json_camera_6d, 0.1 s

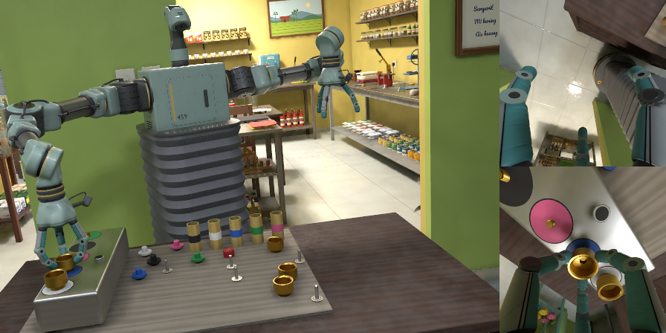R -440 218 1120, 10 97 24, 43 18 -89, 43, tips 0 -28 147, 25 16 147, -27 15 147. L 291 -194 1635, 9 97 23, -52 25 -82, 142, tips 0 82 147, 71 -41 147, -71 -41 147. Base. Camera 561, -10 -97 -23
{"right": {"position": [-0.440, 0.218, 1.120], "rotation": [0.897, -0.192, 0.397, 0.429, 0.176, -0.886], "gripper": 0.043, "thumb": [0.000, -0.028, 0.147], "index": [0.025, 0.016, 0.147], "middle": [-0.027, 0.015, 0.147]}, "left": {"position": [0.291, -0.194, 1.635], "rotation": [0.846, 0.048, -0.530, -0.525, 0.246, -0.815], "gripper": 0.142, "thumb": [0.000, 0.082, 0.147], "index": [0.071, -0.041, 0.147], "middle": [-0.071, -0.041, 0.147]}, "base": [0.000, 0.000, 0.000]}

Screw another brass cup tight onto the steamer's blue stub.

{"right": {"position": [-0.440, 0.219, 1.121], "rotation": [0.615, -0.250, 0.748, 0.782, 0.069, -0.620], "gripper": 0.048, "thumb": [0.000, -0.031, 0.147], "index": [0.028, 0.017, 0.147], "middle": [-0.029, 0.017, 0.147]}, "left": {"position": [0.291, -0.194, 1.635], "rotation": [0.846, 0.049, -0.530, -0.525, 0.245, -0.815], "gripper": 0.142, "thumb": [0.000, 0.082, 0.147], "index": [0.071, -0.041, 0.147], "middle": [-0.071, -0.041, 0.147]}, "base": [0.000, 0.000, 0.000]}
